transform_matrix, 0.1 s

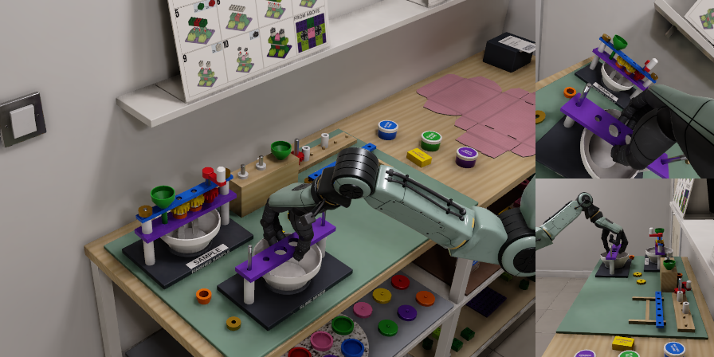R 581 188 109, 2 0 -100, 95 -30 2, 39, tips 19 26 149, 30 84 150, 8 84 150, -14 52 68. Base. Camera 115 1134 1000, 39 -72 -57, -87 -49 3
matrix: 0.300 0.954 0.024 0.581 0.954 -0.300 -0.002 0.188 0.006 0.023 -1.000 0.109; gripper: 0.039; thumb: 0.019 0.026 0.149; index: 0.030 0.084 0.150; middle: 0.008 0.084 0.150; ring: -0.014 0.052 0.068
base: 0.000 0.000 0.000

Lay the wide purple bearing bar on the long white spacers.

matrix: 0.300 0.954 0.023 0.581 0.954 -0.300 -0.002 0.188 0.005 0.022 -1.000 0.109; gripper: 0.040; thumb: 0.019 0.025 0.149; index: 0.031 0.085 0.150; middle: 0.008 0.085 0.150
